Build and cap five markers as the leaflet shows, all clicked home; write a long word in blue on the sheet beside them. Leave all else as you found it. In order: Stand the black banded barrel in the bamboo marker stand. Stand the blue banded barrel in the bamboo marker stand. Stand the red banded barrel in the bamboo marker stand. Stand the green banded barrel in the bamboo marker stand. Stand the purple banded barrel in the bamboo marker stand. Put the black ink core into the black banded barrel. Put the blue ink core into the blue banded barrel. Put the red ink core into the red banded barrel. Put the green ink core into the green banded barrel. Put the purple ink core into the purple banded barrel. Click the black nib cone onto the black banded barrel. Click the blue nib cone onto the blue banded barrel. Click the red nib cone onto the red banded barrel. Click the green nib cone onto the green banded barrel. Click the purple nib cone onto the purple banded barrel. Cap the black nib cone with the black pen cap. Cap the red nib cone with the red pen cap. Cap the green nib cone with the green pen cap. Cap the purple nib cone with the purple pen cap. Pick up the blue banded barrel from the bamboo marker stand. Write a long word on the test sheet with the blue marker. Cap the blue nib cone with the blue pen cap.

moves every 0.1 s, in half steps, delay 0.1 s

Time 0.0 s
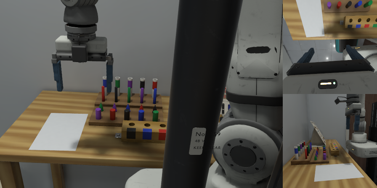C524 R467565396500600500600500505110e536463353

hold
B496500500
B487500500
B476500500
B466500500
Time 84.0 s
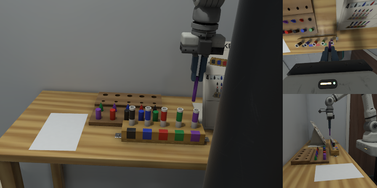C524 R543566420500600500600500499009e550464338

R507510494500500500500
hold
hold
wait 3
R499502497
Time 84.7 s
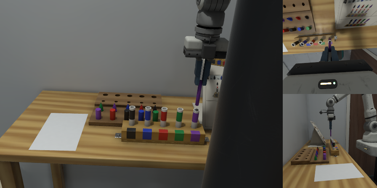C524 R544567419500600500600500499009e550464338

R500506496
R500510496
R501510496
R501510498
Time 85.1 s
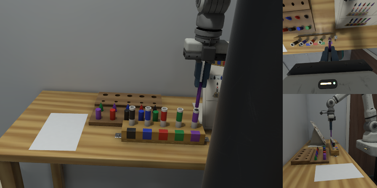C524 R544569418500600500600500499009e550464338

R500510500
R500512500
R500512500
R500508500
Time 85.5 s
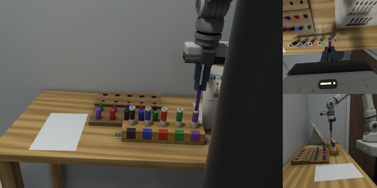C524 R544571418500600500600500499009e550465339

R500504500
hold
hold
hold
R500518500
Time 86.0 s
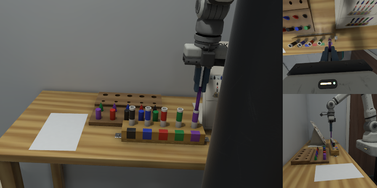C524 R544572418500600500600500499009e550465340

R500538500
R500548500
R501548498
R501546498
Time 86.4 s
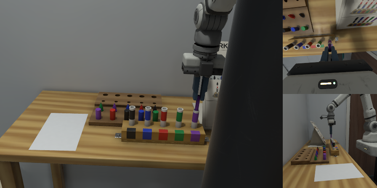C524 R544580419500600500600500499009e550466344

R500540500500500500514
R500524500
hold
hold
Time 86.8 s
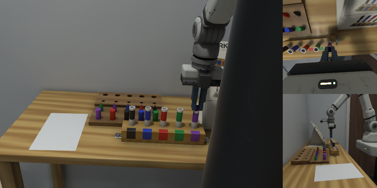C524 R544587419500600500600500499009e550468349

hold
hold
hold
hold
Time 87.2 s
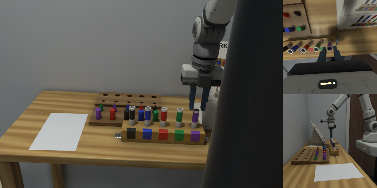C524 R544587418500600500600500499023e550468349

hold
hold
hold
R493484508500500500507
